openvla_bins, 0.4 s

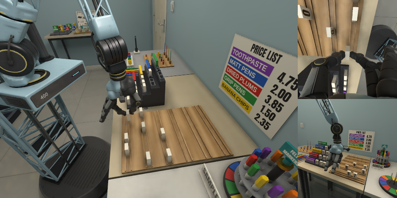R -97 55 647, 9 78 62, -99 16 -6, 9, tips 0 -17 175, 30 111 168, 0 15 178, -30 109 169. Base. Camera 525, -3 -79 -61

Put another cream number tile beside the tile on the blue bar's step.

163 69 135 128 126 130 0 128 128 128 128 122 132 128 128 128 128 123 131 128 128 128
